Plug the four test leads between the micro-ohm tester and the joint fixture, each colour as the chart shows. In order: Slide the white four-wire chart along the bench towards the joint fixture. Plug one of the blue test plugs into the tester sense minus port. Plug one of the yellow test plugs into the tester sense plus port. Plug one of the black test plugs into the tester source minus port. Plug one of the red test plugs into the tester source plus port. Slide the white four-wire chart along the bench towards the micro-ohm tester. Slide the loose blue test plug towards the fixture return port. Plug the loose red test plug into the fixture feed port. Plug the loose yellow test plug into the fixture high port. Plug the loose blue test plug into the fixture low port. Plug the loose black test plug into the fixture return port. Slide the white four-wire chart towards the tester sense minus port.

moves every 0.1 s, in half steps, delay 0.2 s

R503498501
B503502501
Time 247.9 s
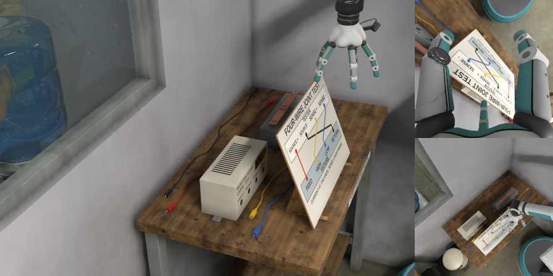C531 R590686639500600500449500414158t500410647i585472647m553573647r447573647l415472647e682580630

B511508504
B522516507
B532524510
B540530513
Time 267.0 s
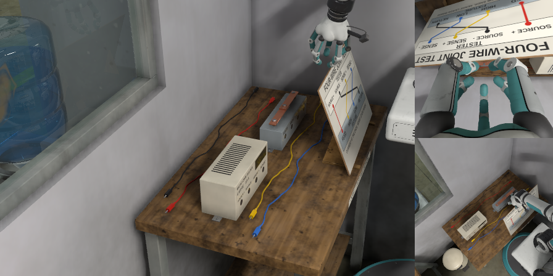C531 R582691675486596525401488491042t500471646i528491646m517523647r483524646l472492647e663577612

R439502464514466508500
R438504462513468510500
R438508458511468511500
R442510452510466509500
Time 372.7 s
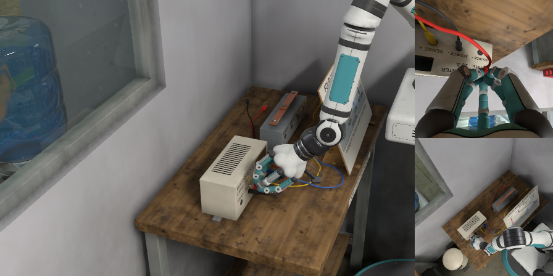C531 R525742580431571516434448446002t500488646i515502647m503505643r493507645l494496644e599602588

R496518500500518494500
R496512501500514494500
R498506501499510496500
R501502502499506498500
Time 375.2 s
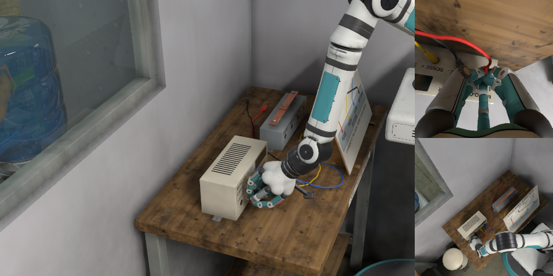C531 R521754581442576527423458452003t500488646i515502647m503505643r493507645l494497644e592612584

R503500501
hold
hold
hold
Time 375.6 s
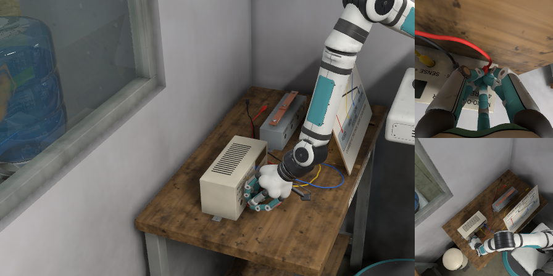C531 R520757582442577526423460450003t500488646i515502647m503505643r493507645l494497644e590614584

R498496501503500501500
R496496501503498501500
R496496501
R497498503
R497498503
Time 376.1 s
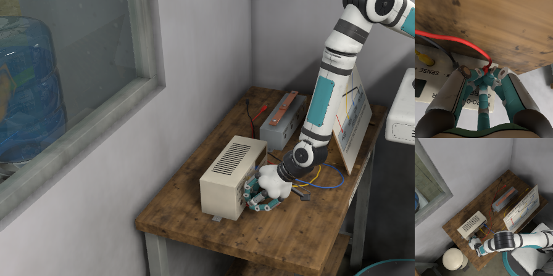C531 R519757582442577527424460449003t500488646i515502647m503505643r493507645l494497644e590614584

R499498503
R499496503
R499496503
R499498503
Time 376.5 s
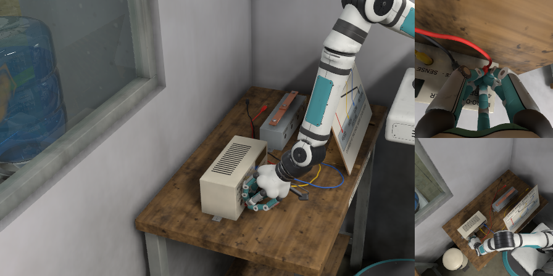C531 R518757582442577527424460449003t500488646i515502647m503505643r493507645l494497644e590614585

R499498503
R497498503t500517489i474502483m490486488r513483485l518507486
Rt500519488i471503480m488484486r515481483l520508484
Rt500521486i469504477m487482483r516479480l522509481
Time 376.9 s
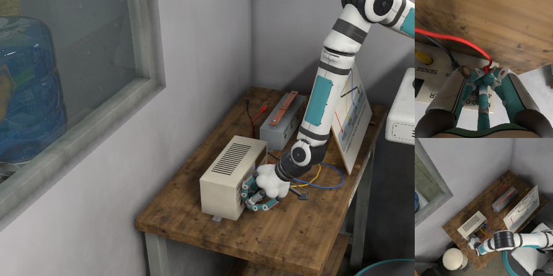C531 R518757583442577527424460449003t500488646i515501647m504505643r493507645l494497644e590614585

hold
hold
R501498502
R503498501503498501500
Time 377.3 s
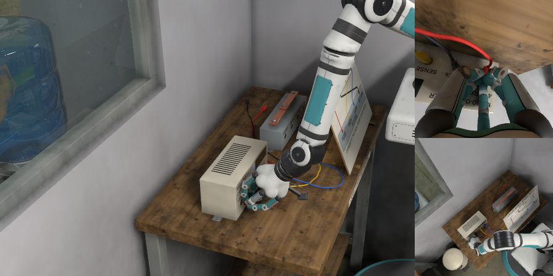C531 R518757583442577527424460449002t500488646i515502647m503504643r494507645l494496644e589615585

R503498501504496500500
R501498502t500518488i472503481m489485486r515482484l519508485
R499498503t500515491i476501485m492489490r512486488l515507489
R497498503t500517490i474502483m490486488r513484486l517507487
R495498504t500519488i471503480m489484486r515481483l520508484
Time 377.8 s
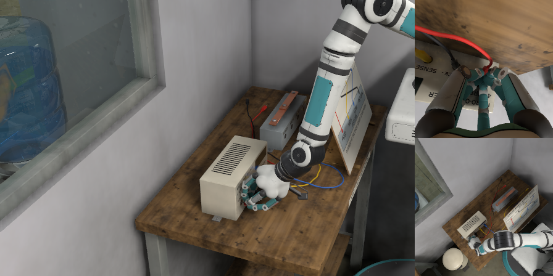C531 R518757583442577527425461447002t500488646i515502647m503504643r493507645l494496644e589615585

R495498504t500521486i469504477m487483483r516479480l522509481
R493498505
R495498504
Rl522509482
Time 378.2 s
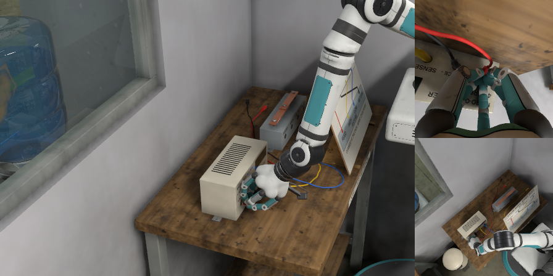C531 R517757583442577527425461447002t500488646i515502647m503504643r493507645l494496644e589615585

R497498503
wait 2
R499498503t500518488i473505480m489485486r514482483l519508485
R500496500t500507494i486501490m497496495r506493493l506504494
Rt500494499i502496498m507509502r497507500l490498501
Rt500489501i508494500m510514504r493512502l484497503
Rt500491501r492513503
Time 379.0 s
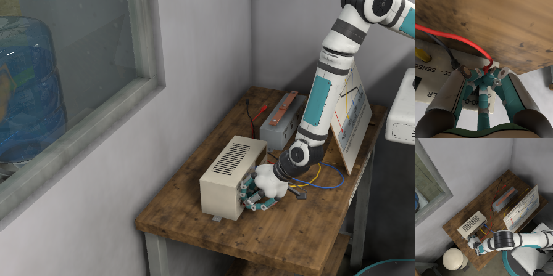C531 R517757583442577527425461447003t500487646i515501646m504505642r493507645l493496644e589615585

R498494501i505495501r491514504
R494492502i503495501r489515505
R494492502i501495500r488516505
R502490499495508509500i500497500r486517507
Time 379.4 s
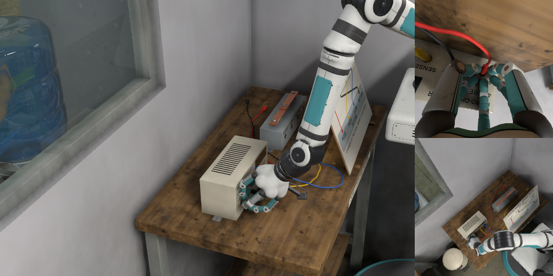C531 R517756583441576527425461447022t500477647i522496646m513517646r493511643l479494646e589615585

R510490498489516515500r485518507
R516498496488520518500r485516507
R518508497488520518500i500501500r487513505
R515518500487520516500r490508504
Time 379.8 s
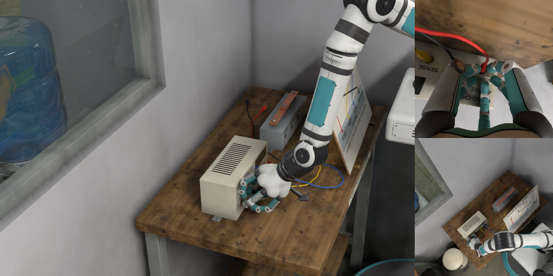C531 R518755582439574528424455452029t500477647i522492647m513518646r489519645l478493647e590614584

R510524503489518515500t500502500i499501500m499499500r498500500l502500500
R501516504493510509500t500505500i495502500m497496500r506492498l505501500
R501508504r508490497
Rt500505500i495502500m497496500l505502500
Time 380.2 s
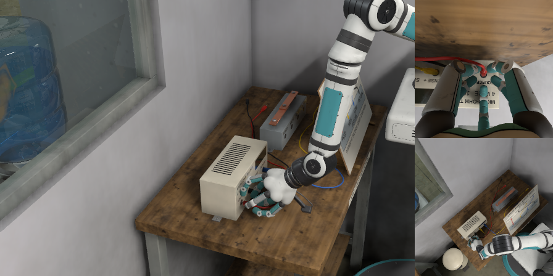C531 R521758582434568531425442468038t500477647i522493647m513518646r478529650l478493647e590619579

R504500500t500505500i495502500m497496500r505494499l506502500
R506502500t500505500i495502500m497496500r504495500l506502500
R506502500t500505500i495502500m497496500r503496500l506502500
R504502500t500505500i494501500m497496500r504495500l506502500
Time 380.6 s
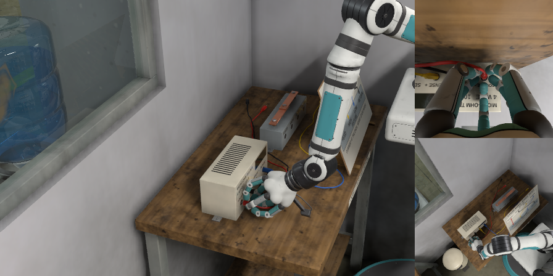C531 R521760582433568531425441469021t500484647i516495647m510513647r487519647l485495647e589620579

R504500500t500500499i498500499m499499499r504495499l502501499
R504500500t500500499r504495499
Rt500507497i490503495m494491495r505493496l511503494
R501498502t500515493i480506489m488483489r511485489l521506488
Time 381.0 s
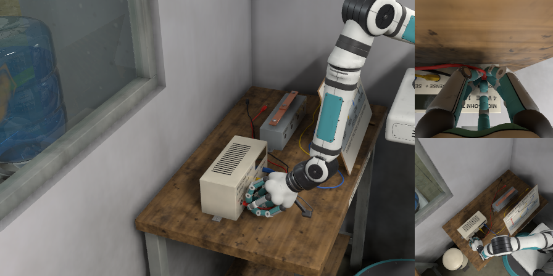C531 R521760582433568531425441469014t500487647i514496648m508512648r489515648l488496648e589620578

R499498503t500512494i483505491m491486491r509488491l517505490
R493496505t500512494i483504490m491486491r509488491l517505490
R490498506t500512493i482504489m490486490r509488492l518506489
R490498506t500513492i481505488m489485489r509488491l519506488
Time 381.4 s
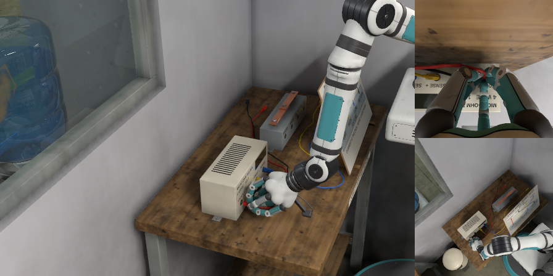C531 R521760582433568531426441469010t500488647i513497647m507510647r491512646l490497647e589620579

Rt500514492i480506487m488484488r509487491l520507487
Rt500515491i479506486m488483487r510487490l521507486
Rt500516490i478506485m487482486r510486489l522508485
Ri477507484m486482485r511485489l523508484
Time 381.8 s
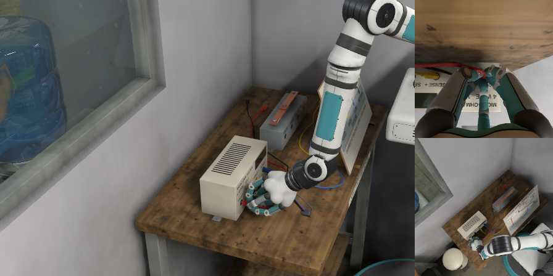C531 R521759582433568531426441469009t500488647i513497647m507509647r492511645l490496647e589620579

R488502507t500517489i476507483m486481484r512484488l524508483
R484502508t500518489i475507482m485480483r512484487l525509482
R482502509t500519488i473508481m484480482r512483486l525509481
R480502510t500520487i472508480m483479481r513483486l526510480
R483502511t500521486i471507479m483479480r513482485l527510479
